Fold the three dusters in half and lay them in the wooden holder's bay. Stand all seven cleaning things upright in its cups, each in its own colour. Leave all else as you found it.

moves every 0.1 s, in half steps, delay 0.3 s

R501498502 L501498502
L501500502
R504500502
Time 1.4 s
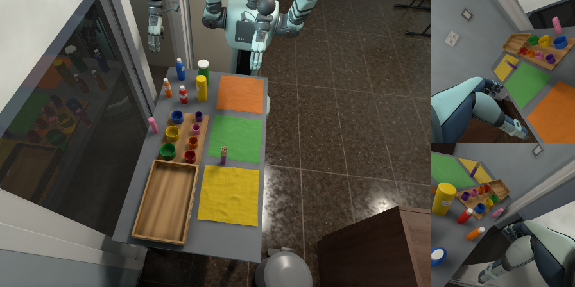C560 R436682490500600500482500402081t513490603i518589604m503590605r489590602e495630540 L540674457501600499518501598081t513510603i518411604m503411605r489410602e599632516

R504500502e503492493 Le504492492
Re502486489 L504500502e508486490
Re501484487 Le508484490
Re501482487 Le507482488
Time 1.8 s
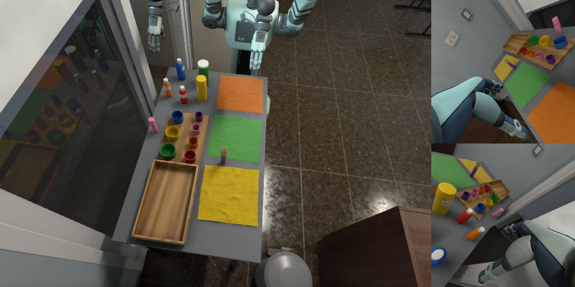C560 R436683490500600500482500402081t513490603i518589604m503590605r489590602e495630539 L540674457501600499518500598081t513510603i518411604m503411605r489410602e599632516

R501500502e500478486 Le507478486
Re499476484 Le509476484
Re500474483 L502502503e508474483
Re499472481 Le508472483
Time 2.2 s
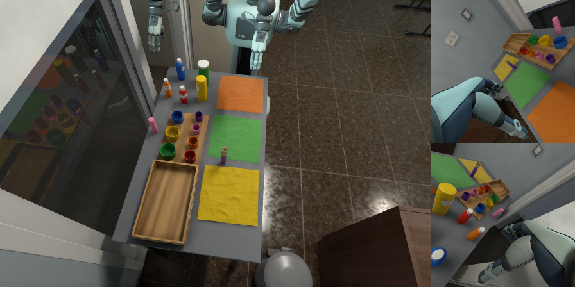C560 R436683490500600500482500402081t513490603i518589604m503590605r489590602e496625537 L540674456501600499518501598081t513510603i518411604m503411605r489410602e601627513

Re498470482 Le507470481
Re497470481 Le504470481
Re494470480 Le502470482
Re494470480 Le502470482
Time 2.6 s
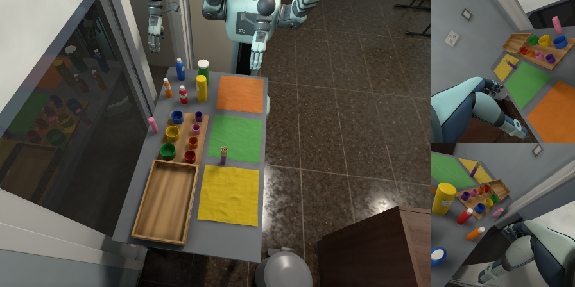C560 R436683490500600500482500402081t513490603i518589604m503590605r489590602e496619533 L540675456501600499518501598081t513510603i518411604m503411605r489410602e603621510

Re492470481 Le502470482
Re492470481 L502500503e499472481
R501498502e492472481 Le499472481
Re490472482 Le498472482
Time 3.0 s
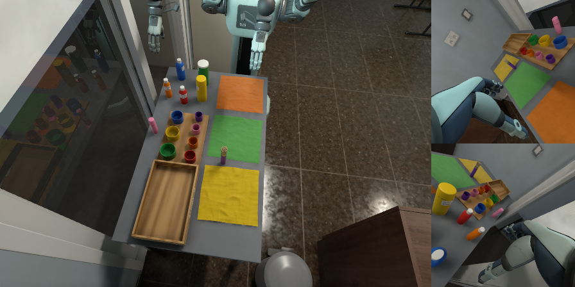C560 R436683490500600500482500402081t513490603i518589604m503590605r489590602e494612530 L540675456501600499518501598081t513510603i518411604m503411605r489410602e604615507

Re489472481 Le496472483
Re489472481 Le496472483
Re489476483 L502498503e496476483
Re490480485 Le495480486
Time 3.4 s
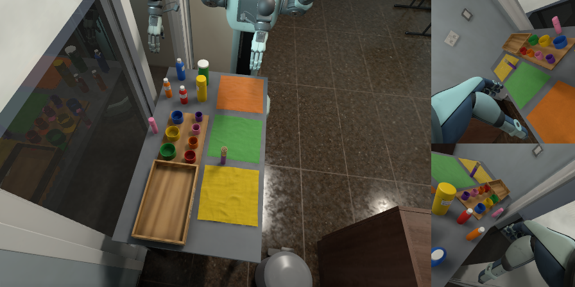C560 R436683490501600500482500402081t513490603i518589604m503590605r489590602e492606526 L540675456501600499518501598081t513510603i518411604m503411605r489410602e604608503

Re491484487 Le497484488
R501496502e493488490 Le496488491
Re496490491 Le497490492
hold
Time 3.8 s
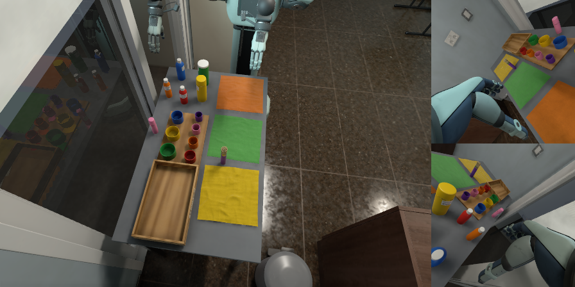C560 R436683490501600500482500402081t513490603i518589604m503590605r489590602e490601523 L540675457501600499518501598081t513510603i518411604m503411605r489410602e603603500

hold
hold
hold
hold
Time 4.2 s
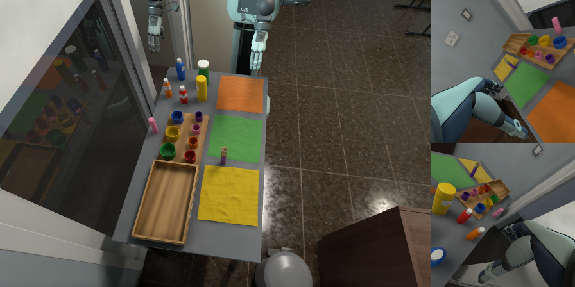C560 R436683490501600500482500402081t513490603i518589604m503590605r489590602e489600522 L540675457501600499518501598081t513510603i518411604m503411605r489410602e603602500

Re495486511
Re489474529
Re484470540
Rt500501500i500499500m500499500r500499500e483472543 Lt500499500i500501500m500501500r500501500
R512498499t500504501i500496501m500496500r500496500e496482529 L505502504t500496501i500504501m500504500r500504500
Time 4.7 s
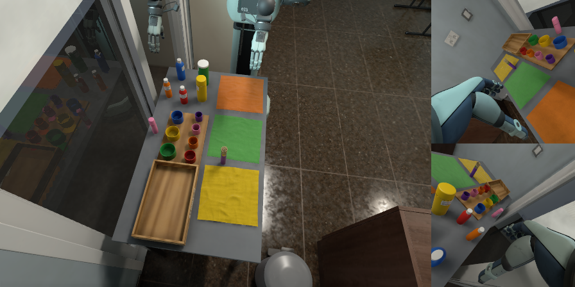C560 R436682490500600500482500402081t513490603i518589604m503590605r489590602e488597525 L540674456501600499518501598081t513510603i518411604m503411605r489410602e603601499

R524500493t500507501i500493501m500493500r500493500e513494508 L509508503t500493501i500507501m500508500r500508500
R545500484500498500500t500508501i500493501m500490500r500491500 L518516505501498502500t500492501i500507501m500510500r500510500
R564500476t500506500i500495500m500490500r500495500 L526524506t500494500i500506500m500505500r500505500
R577500472498496501500t500505500i500496500m500495500r500495500e561500497 L532532508t500495500i500504500m500505500r500505500
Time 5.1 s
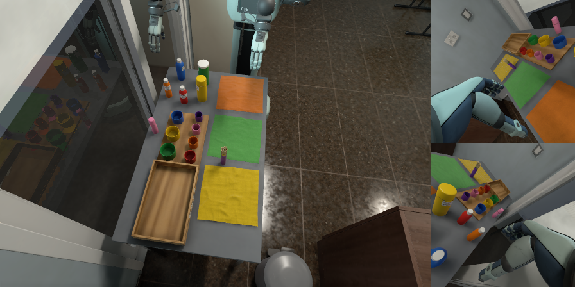C560 R438683489501600500482500402079t513494604i518585605m503586605r490586602e487593531 L540675457501600499518501598079t513506604i518415605m503415605r490414602e603602499

R585500469498496501500t500504500i500496500m500497500r500495500e567502498 L533534509t500496500i500504500m500504500r500504500
R585500469t500505500m500498500r500496500e569504499 L531534510t500494500m500502500
R585504469500496500500t500501500i500501500m500499500r500499500e557498512 L531534510t500499500i500499500r500501500
R587504468t500501500i500501500r500499500e541490528 L528536510t500498500i500501500m500501500r500501500
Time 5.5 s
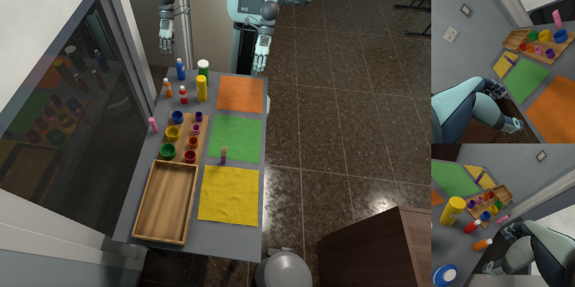C560 R453683483500600500484500401064t513501604i518578605m503577605r490578602e500593531 L546682458500600499518501598064t513499604i518422605m503422605r490422602e607604497

R585502469500496500500i500499500e530488533 L528538510t500501500
R585502469500496500500e521488531 L527538511
R585502469499496498500i500498500e514490527 L522538511501500502500
R587502468499496498500e507492522 L518538509
